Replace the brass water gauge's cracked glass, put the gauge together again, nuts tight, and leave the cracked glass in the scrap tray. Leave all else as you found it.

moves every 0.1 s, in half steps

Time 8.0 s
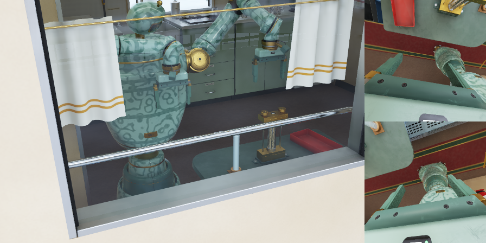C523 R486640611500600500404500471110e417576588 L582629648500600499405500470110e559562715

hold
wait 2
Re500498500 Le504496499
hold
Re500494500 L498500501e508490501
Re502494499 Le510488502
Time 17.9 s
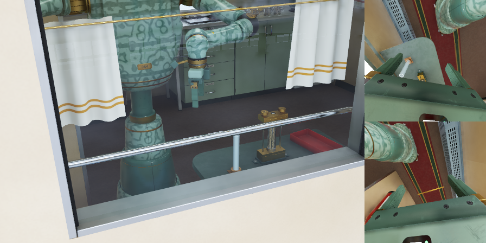C523 R415637604500600500523500403110e351547598 L510631602500600500521500598110e560574653

L498500501
L498500501
hold
B501502500
B504507502
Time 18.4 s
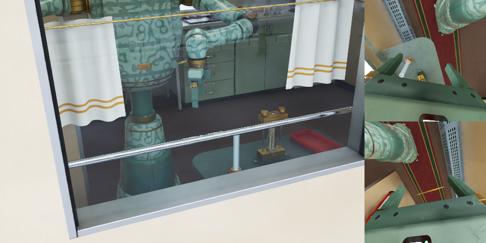C523 R415637604501600500523500403110e352547598 L510631602500600500521500598110e560574653

B509515505
B513524507
B517532509
B521539511
B524544513
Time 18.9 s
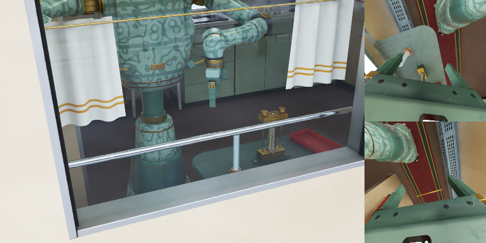C523 R433637600501600500525500403110e370547592 L528631601500600500518500598110e577574653

B526548513
B527550514
B527550514
B527549514
B525546513
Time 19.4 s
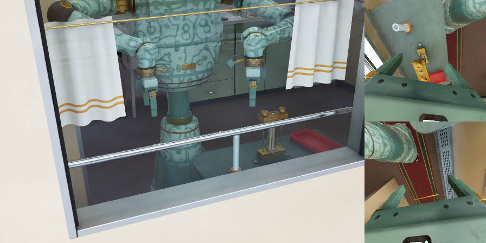C523 R468637594500600500530500405110e404547582 L562631600500600500513500599110e608574655

B523542512
B520536511
B516530509
B512521506
B507513503
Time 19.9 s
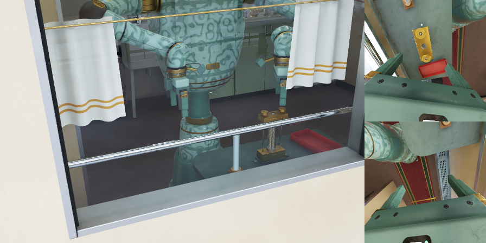C523 R492637590500600500534500406110e428547577 L586632600500600500509500600110e629574657

hold
hold
hold
hold
hold
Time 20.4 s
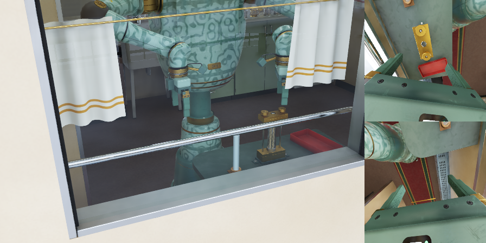C523 R492637590501600500534500406110e430547577 L586631600500600500509500600110e631574657

hold
hold
hold
L498506501500508500491
L500514503500516500467
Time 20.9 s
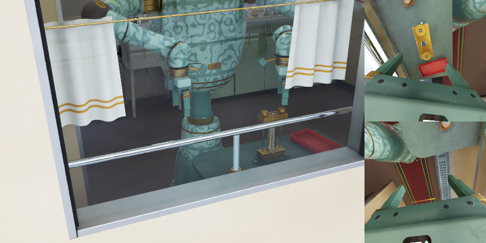C523 R493637590500600500534500406110e430547577 L586632600500600500511500599101e631575657

L501524504500530500500
L501534504500542500476
L498538504500546500500
L498538504500544500491
L501530504498534501500
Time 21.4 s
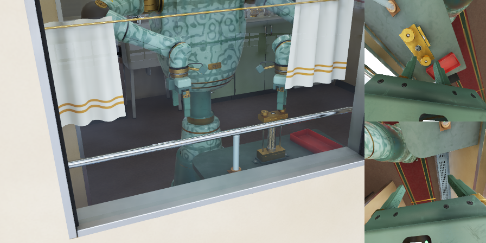C523 R493637590500600500534500406110e430547577 L586641601500600500545500589044e629580658

L501518504498522501460
L501508502500510500460
L499502498499504498490
L499502498500502500490
L499502498500500500490
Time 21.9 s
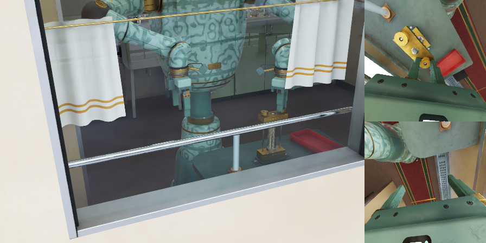C523 R493637590500600500534500406110e430547577 L587643601500600500555500584027e628582659

hold
hold
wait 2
L499502498500450500500
L499502498500402500500
L499502498500382500500
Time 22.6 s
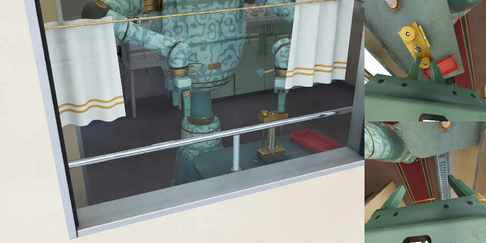C523 R493637590500600500534500406110e430547577 L587643601500600500523500597027e629581659

L500502500500380500500
L500502500502378499500
L498502501502378499500
L498502501500380500500
L498502501500380500500
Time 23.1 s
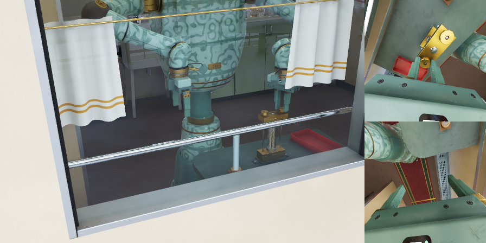C523 R493637590500600500534500406110e430547577 L587643601500600500424501565027e629579658

L498502504500380500500e498502501
L498502504500380500500
L497502503500378500500
L495502504501380502500
L495502504501380502500
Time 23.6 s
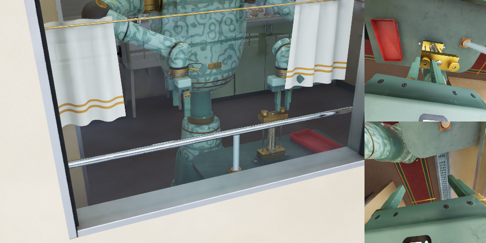C523 R493637590500600500534500406110e430547577 L587643601500600500407500463027e629578658

L495502504501378502500
L495502504501378502500
L494502502501388502500
L494502502501428502500
hold
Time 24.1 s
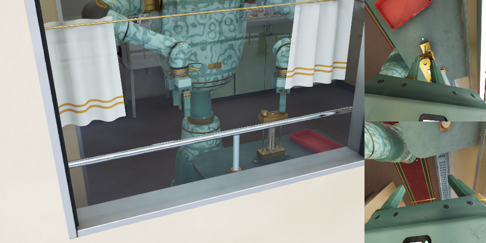C523 R493637591500600500534500406110e430547577 L587643601500600500477500403027e630577658

L493502501501494502500
hold
L493502501500498500510
hold
hold
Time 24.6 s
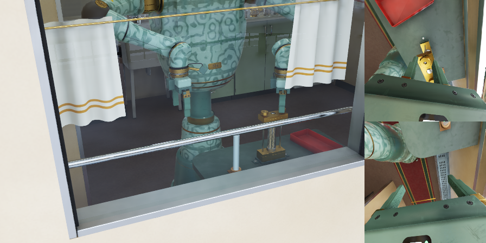C523 R493637590500600500534500406110e430547577 L587643601500600500479500402037e630577657

hold
L501500502501508502500
L501500502501548502500
L498498501500592500500
L498498501500614500500
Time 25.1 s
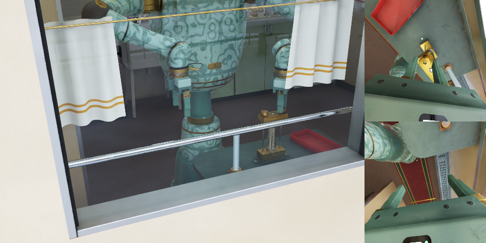C523 R493637590500600500534500406110e430547577 L587643601500600500457500410037e630577657

L500500503500618500500
L501500502500618500500e497512505
L501500502498618501500
L500500500498618501500
L500498500500618500500
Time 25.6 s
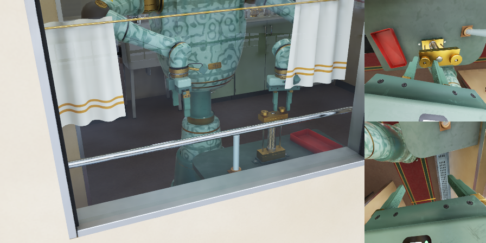C523 R493637590500600500534500406110e430547577 L587643601500600500400500508037e629579659

L500498500500618500500
L500500500500618500500
L501500502500618500500
L500498500500620500500
L500500500498618501500
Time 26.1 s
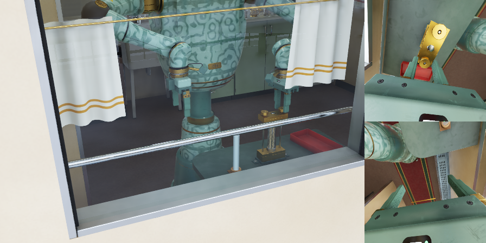C523 R493637590500600500534500406110e430547577 L587643601500600500461500592037e629580659

L500500500498618501500
L501500502500618500500e497512505
L500498503500610500464
L498500501500568500500
L500498500500526500500
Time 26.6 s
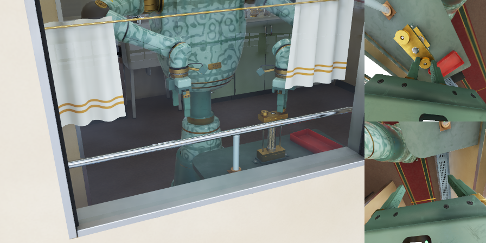C523 R493637590500600500534500406110e430547577 L587643601500600500553500585027e628582660

hold
L500498500500492500500
L500498500500450500500
L500498500499406498500
L500498500499386498500
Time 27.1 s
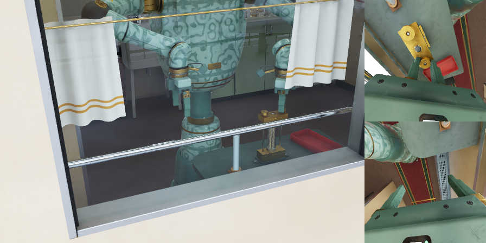C523 R493637590500600500534500406110e430547577 L587643601500600500523500597027e628582659

L500498500500382500500
L500498500500382500500
L500498503500382500500
L500498503502382499500
L500498503502382499500
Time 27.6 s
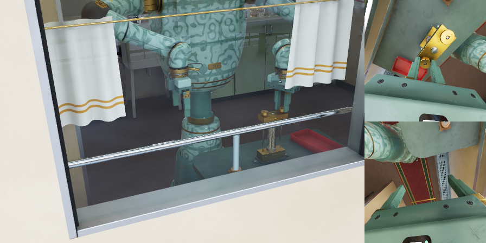C523 R493637590500600500534500406110e430547577 L587643601500600500424500565027e629580659

L500498503502382499500
L498498504500382500500
L498498504502382499500
L498498504502382499500e499500498
L497498503502382499500
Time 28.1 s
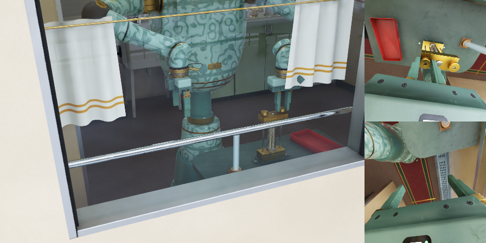C523 R493637590500600500534500406110e430547577 L587643601500600500408500462027e630578658

L497498503502382499500
L497498503502382499500
L497498503502390499500
L497498503500432500500
L496498501500474500500
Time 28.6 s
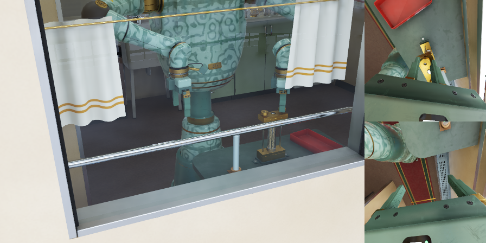C523 R493637590500600500534500406110e430547577 L587643601500600500477500403027e630577658

hold
hold
L496498501501502502510
L496498501501502502509
hold
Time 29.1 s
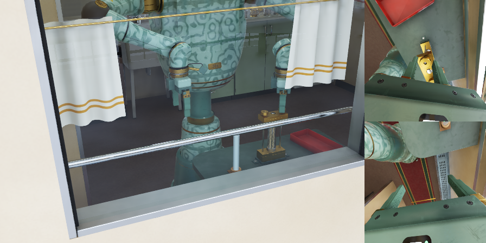C523 R493637590500600500534500406110e430547577 L587643601499600500479500402037e630577658

hold
L500500503500508500500
L500500503500548500500
L500498500500592500500
L500498500500614500500
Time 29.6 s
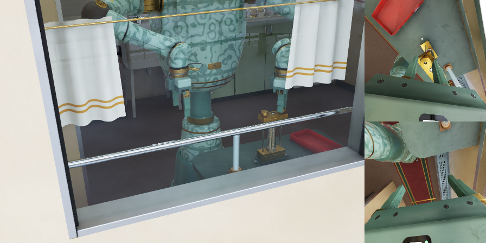C523 R493637590500600500534500406110e430547577 L587643601500600500447500415036e630577658

L498500501500618500500
L498500501498618501500
L500498500498616501500
L501498502500618500500
L500498500500618500500e496510501
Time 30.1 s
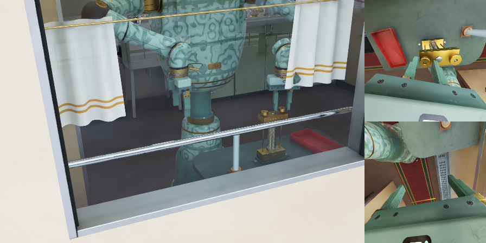C523 R493637590500600500534500406110e430547577 L587643601500600500400500508036e630578658

L500498500500618500500
L500500500500620500500
L501500502500618500500
L498498501498618501500
L500498500498618501500
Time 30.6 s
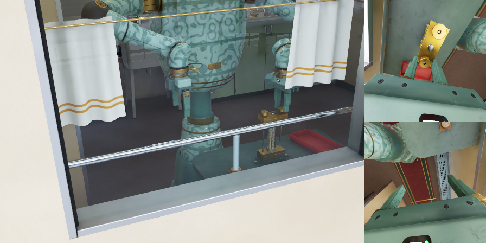C523 R493637590500600500534500406110e430547577 L587642601500600500462500592036e629580659

L500498500500618500500
L500500500500618500500
L498500501500610500464e497512505
L500500503500570500500
L500498500498526501500
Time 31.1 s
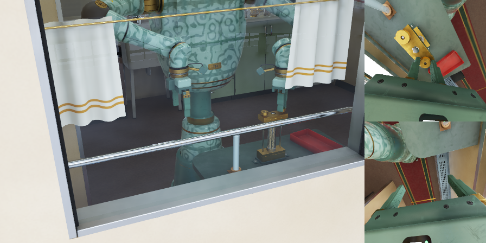C523 R493637590500600500534500406110e430547577 L587642601500600500553500585026e628582659

hold
L500498500500492500500
L500498500500452500500
L500498500500408500500
L500498500500386500500
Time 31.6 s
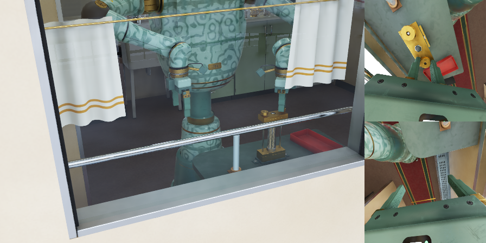C523 R493637590500600500534500406110e430547577 L587642601500600500523500597026e629581659

L498498501500382500500
L498498501502380499500
L498498501502382499500
L500498503502382499500
L500498503500382500500
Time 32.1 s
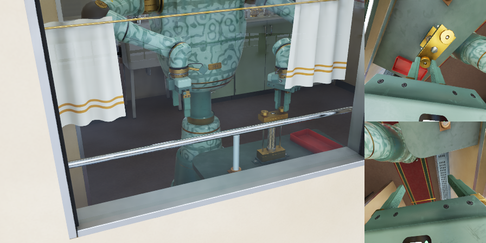C523 R493637590500600500534500406110e430547577 L587642601500600500424500565026e629579658

L500498503502382499500
L498498504502382499500e499498498
L497498503502382499500
L497498503502382499500
L497498503502382499500
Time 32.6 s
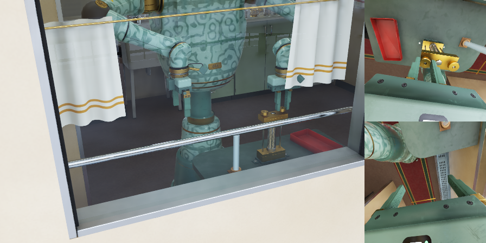C523 R493637590500600500534500406110e430547577 L587642601500600500408500462026e630578658

L497498503502382499500
L497498503502380499500
L497498503502390499500
L497498503500432500500
L496498501500474500500
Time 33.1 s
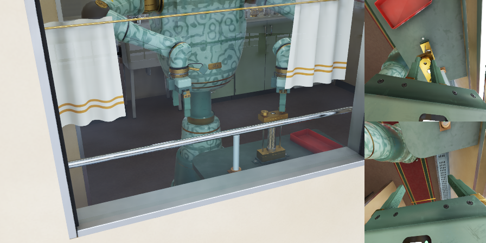C523 R493637590500600500534500406110e430547577 L587642601500600500477500403026e630576658

hold
hold
L496498501500502500510
hold
hold
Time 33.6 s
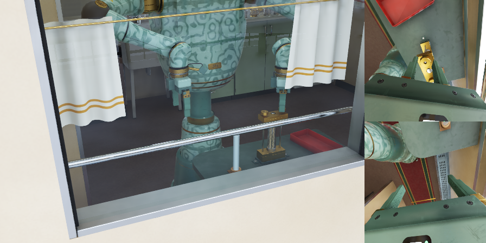C523 R493637590500600500534500406110e430547577 L587642601500600500480500402036e630576657

hold
L501500502500508500500
L501500502500548500500
L500498500500592500500
L498498501500614500500e497512503
